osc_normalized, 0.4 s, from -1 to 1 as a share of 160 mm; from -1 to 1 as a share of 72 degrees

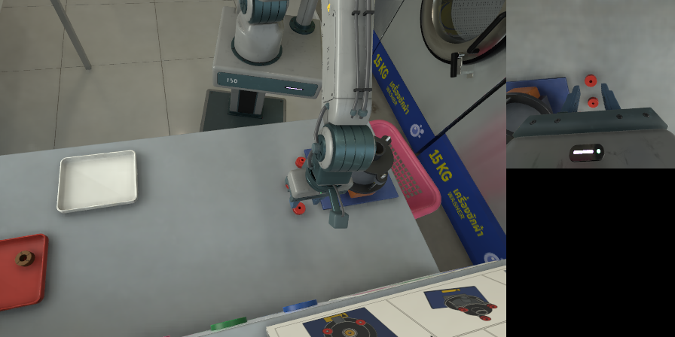R 603 125 883, -1 1 -100, 27 -96 -1, 40. Camera 844 -38 1463, -46 7 -88, -6 99 11

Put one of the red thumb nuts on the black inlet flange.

[0.003, -0.001, -0.088, 0.000, 0.000, 0.000, 0.27]
